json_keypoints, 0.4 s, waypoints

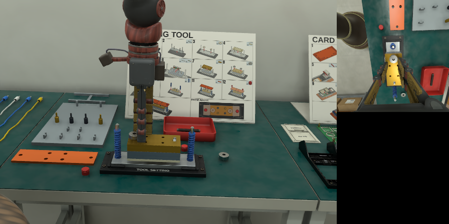R 573 -115 900, 1 0 -100, 97 23 1, 31. Camera -103 -322 1246, 90 20 -39, 23 -97 4
{"arm": {"points": [571.8, -115.0, 1020.4, 547.8, -120.3, 900.2, 597.7, -108.7, 900.7]}}

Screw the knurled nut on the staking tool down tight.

{"arm": {"points": [569.7, -94.8, 1020.9, 547.4, -104.9, 900.7, 594.7, -85.3, 901.2]}}
